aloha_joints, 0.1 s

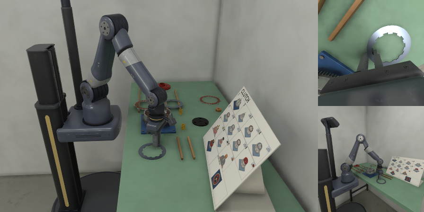R joints 41 34 100 0 46 -16, 362 -259 13, 0 0 -100, -42 -91 0, 18. Torso joints 469. Base. Camera 323 -1191 653, 5 90 -44, 100 -5 0
[0.709, 0.595, 1.749, -0.001, 0.803, -0.271, 0.17, 0.469, 0.000, 0.000, 0.000]

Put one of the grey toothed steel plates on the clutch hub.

[0.709, 0.543, 1.732, -0.002, 0.872, -0.297, 0.06, 0.469, 0.000, 0.000, 0.000]
